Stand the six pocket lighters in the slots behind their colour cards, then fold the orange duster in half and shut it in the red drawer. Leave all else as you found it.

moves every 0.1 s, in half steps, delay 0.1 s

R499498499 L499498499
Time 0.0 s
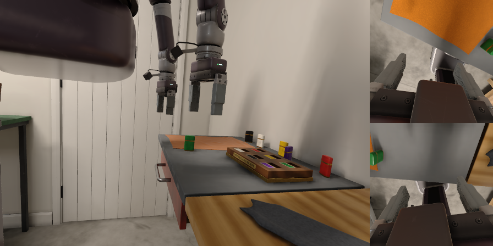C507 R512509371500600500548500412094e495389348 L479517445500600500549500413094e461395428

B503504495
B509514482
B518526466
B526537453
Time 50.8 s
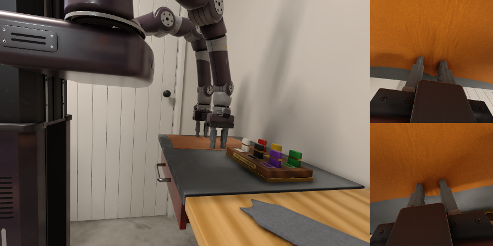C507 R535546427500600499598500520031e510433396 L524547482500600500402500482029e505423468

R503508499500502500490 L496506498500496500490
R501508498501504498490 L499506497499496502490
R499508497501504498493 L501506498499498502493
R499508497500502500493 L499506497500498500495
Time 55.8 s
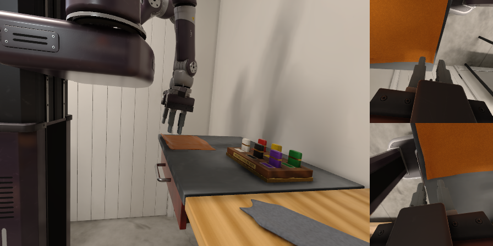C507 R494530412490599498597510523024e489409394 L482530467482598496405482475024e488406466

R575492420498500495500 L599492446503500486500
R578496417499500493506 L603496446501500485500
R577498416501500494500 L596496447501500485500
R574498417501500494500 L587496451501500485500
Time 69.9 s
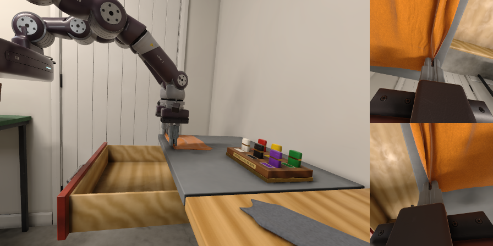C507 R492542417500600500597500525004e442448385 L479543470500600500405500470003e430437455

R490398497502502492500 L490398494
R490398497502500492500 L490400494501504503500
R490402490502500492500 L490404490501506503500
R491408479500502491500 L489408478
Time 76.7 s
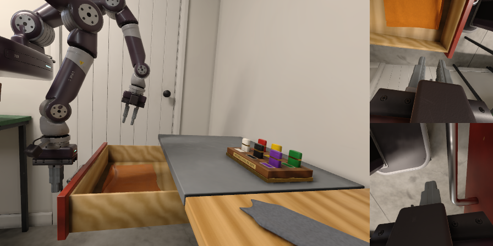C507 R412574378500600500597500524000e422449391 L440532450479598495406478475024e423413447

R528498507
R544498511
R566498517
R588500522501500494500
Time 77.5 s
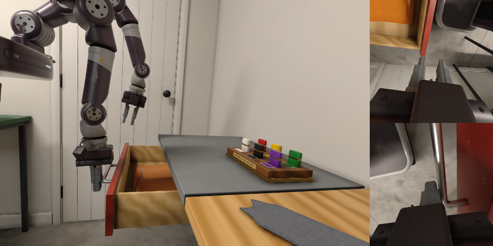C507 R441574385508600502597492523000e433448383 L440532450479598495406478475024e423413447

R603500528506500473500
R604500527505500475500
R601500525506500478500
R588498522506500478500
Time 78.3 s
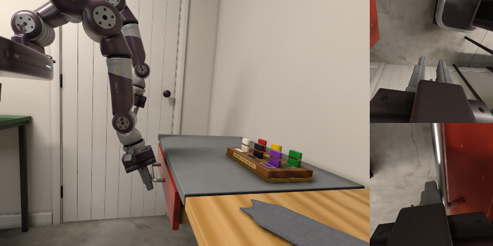C507 R478575395536593509590463522000e441455380 L440532450479598495406478475024e423413447

R512500502
R512500502501500498500
R511498501
R507498499501500498500
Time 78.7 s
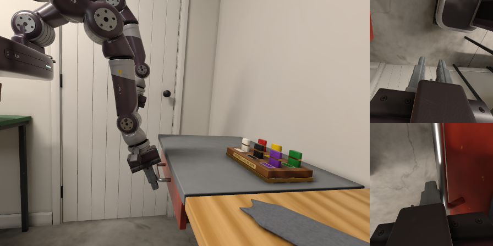C507 R481575396537592509590462522000e441456380 L440532450479598495406478475024e423413447

hold
hold
R504496500
R501496498
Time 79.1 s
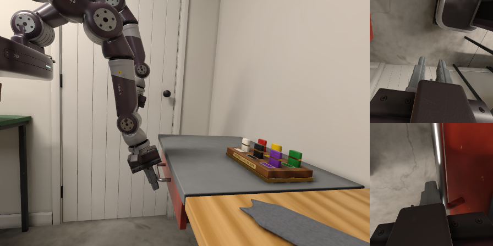C507 R481575396538592509590461522000e441456380 L440532450479598495406478475024e423413447

R484492496
R460482489499500502540
R434462483498500508540
R423444482497500514540
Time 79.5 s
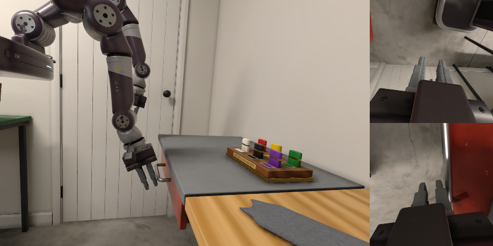C507 R476573394537593509590462522034e440454381 L440532450479598495406478475024e423413447

R423436482496500516520
R432438482495500518500
R449452485497500514500
R466468490499500511500
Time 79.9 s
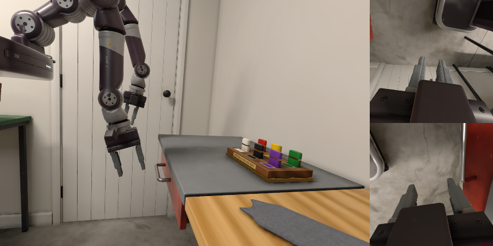C507 R461559391527596506594473522060e437437382 L440532450479598495406478475024e423413447

R482484495
hold
hold
hold
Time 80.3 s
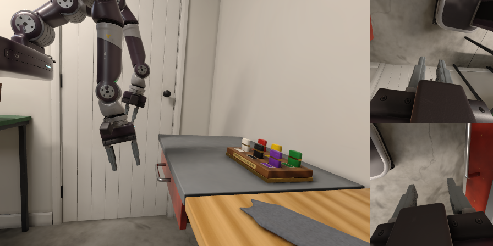C507 R458557390523597506594476523060e436432381 L440532450479598495406478475024e423413447

hold
hold
hold
hold
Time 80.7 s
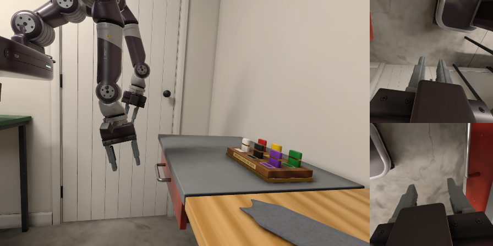C507 R458557390523597506594476523060e436432381 L440532450479598495406478475024e423413447

hold
hold
hold
hold
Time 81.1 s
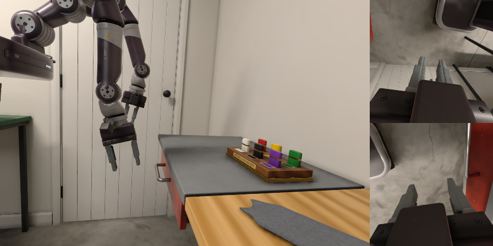C507 R458557390523597506594476523060e436432381 L440532450479598495406478475024e423413447

done
